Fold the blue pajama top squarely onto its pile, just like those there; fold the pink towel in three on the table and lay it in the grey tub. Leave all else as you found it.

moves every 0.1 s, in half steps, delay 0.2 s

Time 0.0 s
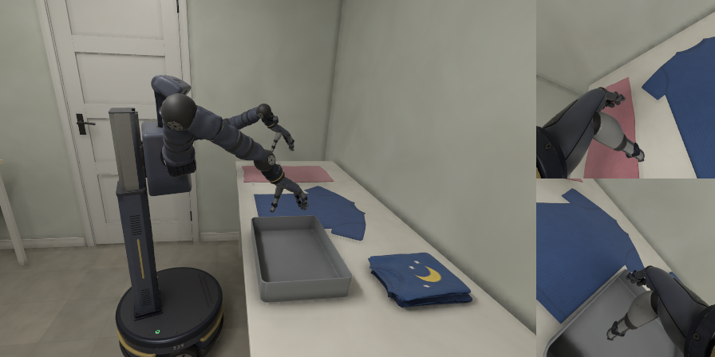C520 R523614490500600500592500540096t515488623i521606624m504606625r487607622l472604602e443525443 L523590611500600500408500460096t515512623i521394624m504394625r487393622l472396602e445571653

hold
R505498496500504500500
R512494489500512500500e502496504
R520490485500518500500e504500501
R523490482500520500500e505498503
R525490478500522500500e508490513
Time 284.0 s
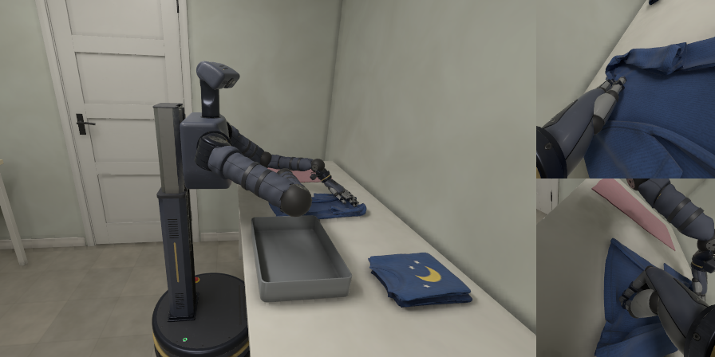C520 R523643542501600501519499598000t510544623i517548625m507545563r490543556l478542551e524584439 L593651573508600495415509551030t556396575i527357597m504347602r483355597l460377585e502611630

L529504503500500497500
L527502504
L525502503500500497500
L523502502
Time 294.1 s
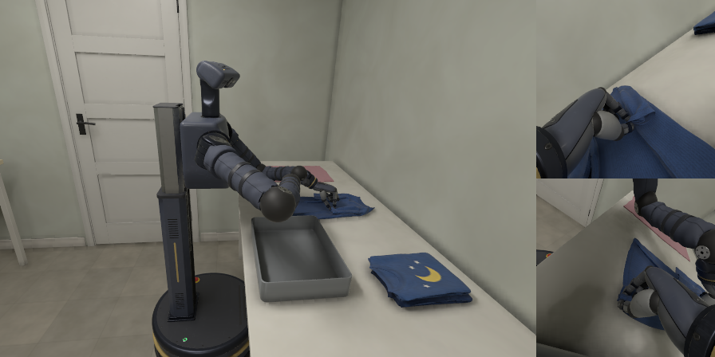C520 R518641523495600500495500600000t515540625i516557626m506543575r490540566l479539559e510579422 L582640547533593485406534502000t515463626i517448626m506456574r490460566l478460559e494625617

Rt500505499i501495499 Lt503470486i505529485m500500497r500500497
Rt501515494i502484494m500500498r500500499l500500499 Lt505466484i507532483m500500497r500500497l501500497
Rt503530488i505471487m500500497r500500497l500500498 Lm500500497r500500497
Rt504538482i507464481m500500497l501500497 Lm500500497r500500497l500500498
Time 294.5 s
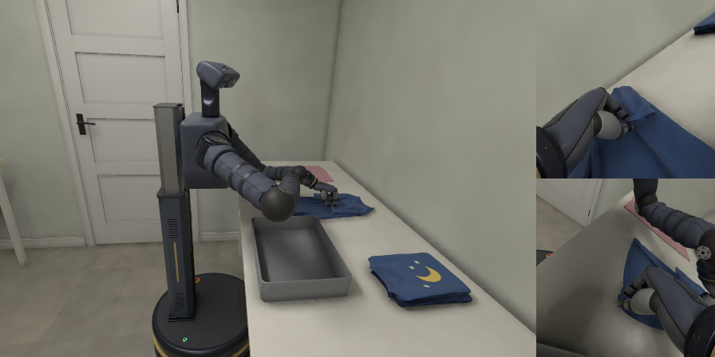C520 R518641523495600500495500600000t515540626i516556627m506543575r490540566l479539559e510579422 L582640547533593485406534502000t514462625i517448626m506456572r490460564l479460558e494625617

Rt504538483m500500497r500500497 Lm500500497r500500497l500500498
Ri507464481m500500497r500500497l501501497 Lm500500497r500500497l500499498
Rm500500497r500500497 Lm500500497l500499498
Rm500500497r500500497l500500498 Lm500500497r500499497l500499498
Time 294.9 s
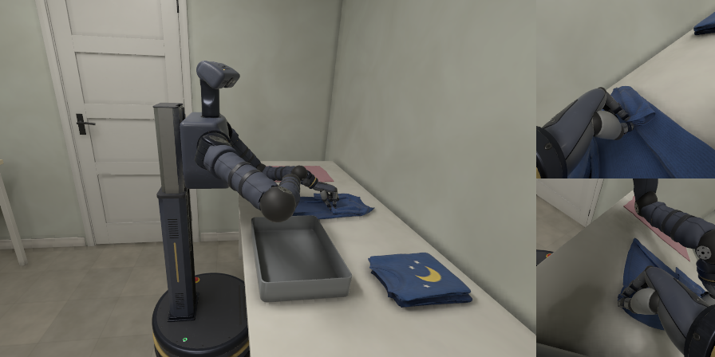C520 R518641523495600500495500600000t515542626i516555627m506544571r490540562l480539556e510579422 L582640547534593485406534502000t514462625i517449626m507456568r490460560l479460555e494625617

Rm500500497r500500497l500500498 L500502500m500500497l500499498
Rm500500497l500500498e502492501 Ll500499498e500492503
Rm500500497r499501498l500501498e500488503 Lm500499498r500499499e499486502
Rm500500497e500486503 Le493482500
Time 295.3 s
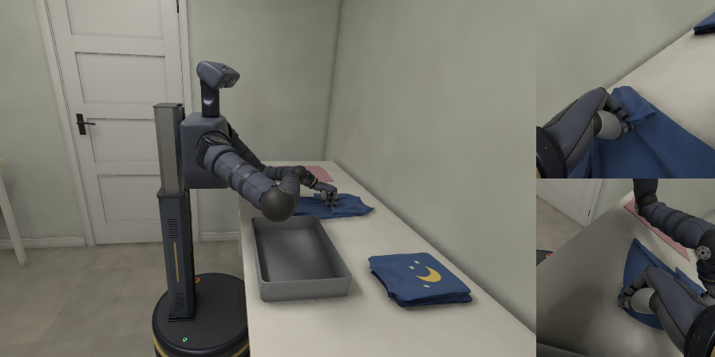C520 R518641522495600500495500600000t515542626i516555627m506544567r491540559l479539553e511579422 L582640547533593485406534502000t514462625i517449626m507456564r490459557l478459552e494624617

Rm500501498r500501499l500501499e499486504 L500502500500498500500r499499499e490480498
R500502500r500501499l500501499e499482504 Lr499499499e490476498
Rm500501499e501480506 Lr499498499e488474496
Rr500501499l500501499e501478506 Le487472498
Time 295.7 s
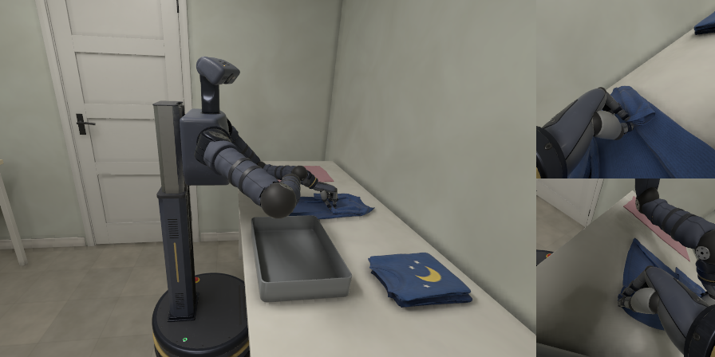C520 R518641523495600500494500600000t515542626i516555627m506544563r490541557l479541552e511575423 L582640547534593486406534501000t514462625i517449626m507455563r490458556l478458551e493620617

Rr500501499e500478507 Lr500499500e488470496
Re500478507 Le488470496
Rr499501500e500478507 Le488470496
Re500478507 Le489470495
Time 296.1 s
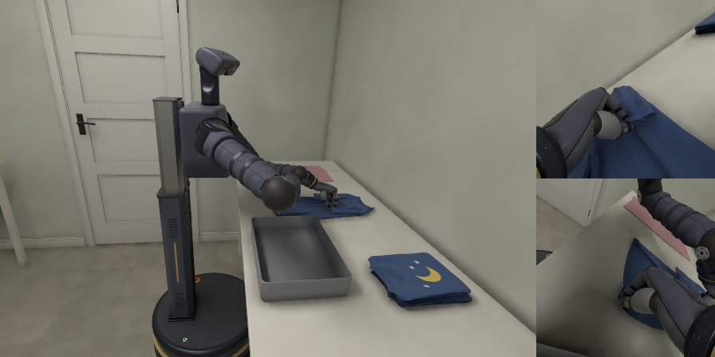C520 R518641523495600500494500600000t515542626i516555627m506545563r490542556l478542551e511570424 L582640547534593486406534501000t514462625i517449626m507455563r490457556l478458551e490613616

Re500478507 L499500502e489470495
Re500480507 Le489470495
Re500482507 Le492474494
R500498500e499486504 Le493480495
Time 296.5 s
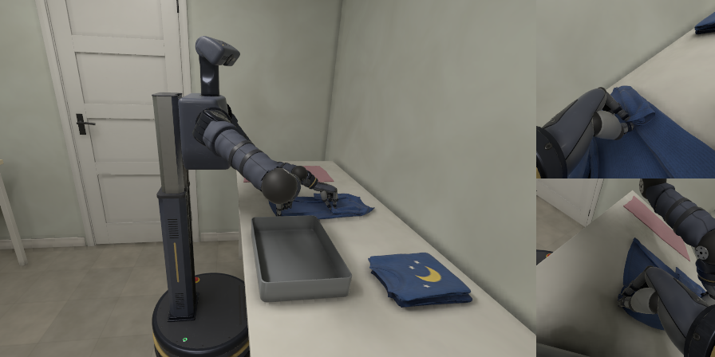C520 R518641523495600500494500600000t515542626i516555627m506545563r490543556l478542550e511566426 L582640547534593486406534501000t514462625i517449626m507455563r490457556l478458551e488607615

Re499490502 L500500500
hold
L500498500
hold
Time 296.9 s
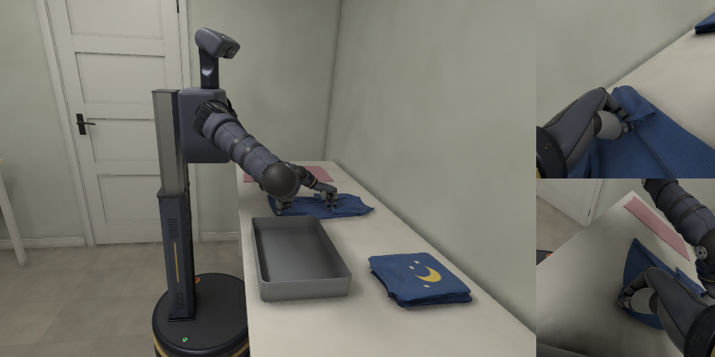C520 R518641522495600500495500600000t515542626i516555627m506545563r489543556l478542550e511563426 L582640547534593486406534501000t514462625i517449626m507455563r490457556l478458551e487604614

hold
L502496501500502500500
R499494502 L503488507502506501500
R499488504 L504478512503510502500
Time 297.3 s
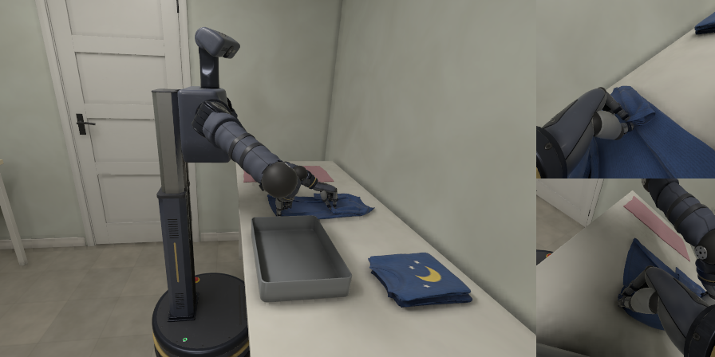C520 R518641522495600500495500600000t515542626i516555627m506545563r489543556l478542550e511564426 L582640547534593485406534502000t514462625i517449626m507455563r490457556l478458551e487604615

R500484507 L505470518502512504500
R499484509 L508468520502514504500
R497484508 L507472525504516505500
R499486509 L509476526504518505500
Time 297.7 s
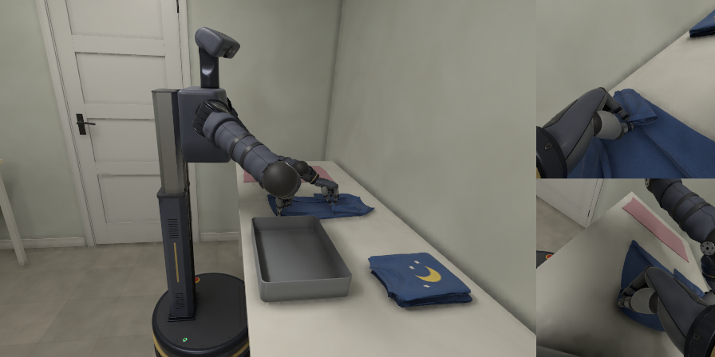C520 R518638524495600500495500600000t515542626i516555627m506545563r489543556l478542550e511563426 L583635551530594485406532510000t515462625i517449626m507455563r490457556l478458551e490599621

R499488512 L511482527504518505500
R497488515 L511488530505520506500
R497490515 L510492531505520506500
R497492518 L510492534504520505500
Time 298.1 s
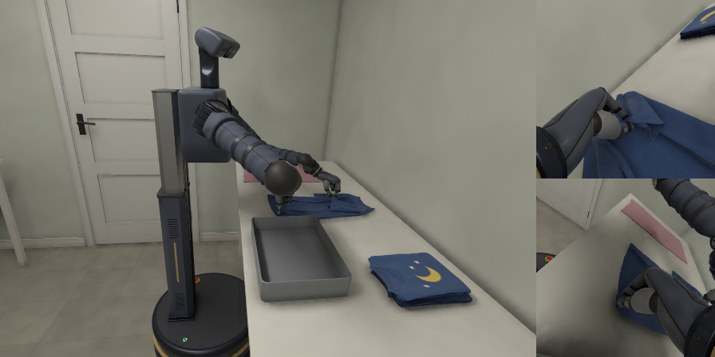C520 R518636526495600500494500600000t515542626i516555627m506545563r489543556l478542550e513563428 L585631556525596485407528524000t515462625i517449626m507455563r490457556l478458551e494592629

R496494519 L510494534504520505500
R495494521 L514494536505520503500
R496498519 L512496535505520503500e517452529
R496500519 L510496534505520503500e517454524
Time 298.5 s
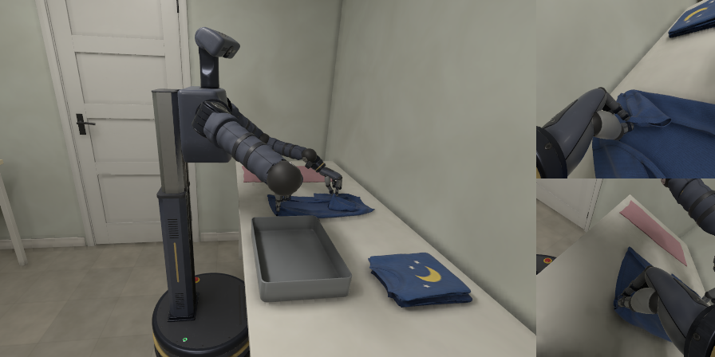C520 R517634530495600500495500600000t515542626i516555627m506545563r489543556l478542550e515564430 L587630564519597485411524539000t515462625i517449626m507455563r490457556l478458551e498584635

R497502518 L510498534505520503500
R496504517 L509504533506518502500
R495506514 L510504531507516500500
R495508514 L507506529506516502500
